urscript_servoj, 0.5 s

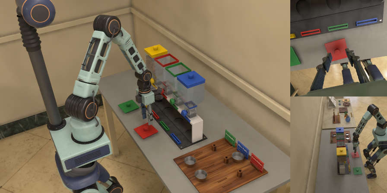R joints -32 35 -10 123 14 23 6, 392 152 849, -1 -1 -100, 8 -100 1, 54. Torso joints 391. Base. Camera -153 -1119 1945, 32 76 -57, 89 -44 -8
servoj([-0.5587, 0.6161, -0.1783, 2.1522, 0.2438, 0.4032, 0.1028])
rq_move(155)
set_torso([0.391])
set_base([0.000, 0.000, 0.0000])

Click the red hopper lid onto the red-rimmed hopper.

servoj([-0.5441, 0.6727, -0.1349, 2.1648, 0.2638, 0.3278, 0.0854])
